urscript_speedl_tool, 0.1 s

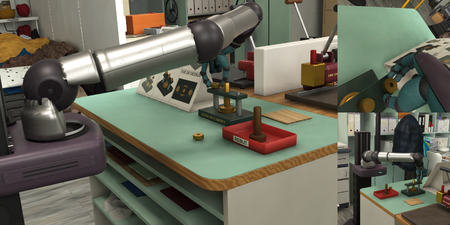R 134 275 1310, 1 100 0, -86 1 51, 31, tips 15 24 124, 24 70 126, 6 70 125, -10 40 66, -21 40 59. Camera 382, -2 27 96, 100 7 0

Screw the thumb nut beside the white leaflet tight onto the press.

speedl(in_tool([0.000, 0.000, 0.000, 0.00, 0.00, 0.00]), a=5)
rq_move(172)
set_thumb([0.000, 0.000, 0.000])
set_index([0.000, 0.000, 0.000])
set_middle([0.000, 0.000, 0.000])
set_ring([0.000, 0.000, 0.000])
set_little([0.000, 0.000, 0.000])
